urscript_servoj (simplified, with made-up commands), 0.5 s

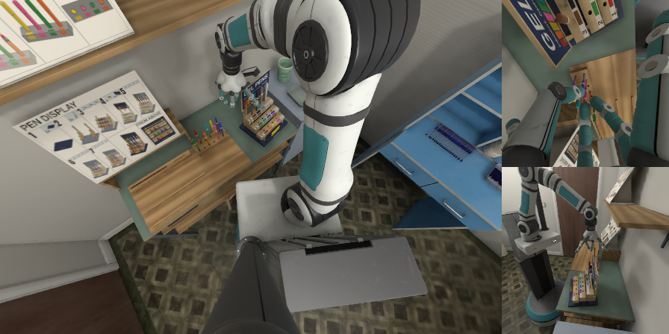R joints -21 17 107 5 55 -121, 525 200 1139, 1 7 -100, -77 64 4, 15, tips 0 -15 147, 112 -36 130, 9 12 147, -9 12 146, -109 -35 132. Torso joints 786. Base. Camera -4 182 1706, 36 -4 -93, -11 -99 0
servoj([-0.3718, 0.2887, 1.8637, 0.0801, 0.9571, -2.1199])
rq_move(231)
set_thumb([0.000, -0.015, 0.147])
set_index([0.112, -0.036, 0.130])
set_middle([0.009, 0.012, 0.147])
set_ring([-0.009, 0.012, 0.146])
set_little([-0.109, -0.035, 0.132])
set_torso([0.786])
set_base([0.000, 0.000, 0.0000])

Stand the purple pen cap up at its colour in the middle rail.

servoj([-0.5041, 0.5764, 1.6734, 0.1069, 0.9008, -1.8968])
rq_move(230)
set_thumb([0.000, -0.016, 0.147])
set_index([0.113, -0.037, 0.129])
set_ring([-0.010, 0.012, 0.147])
set_little([-0.114, -0.037, 0.128])
set_base([0.000, 0.000, -0.0001])
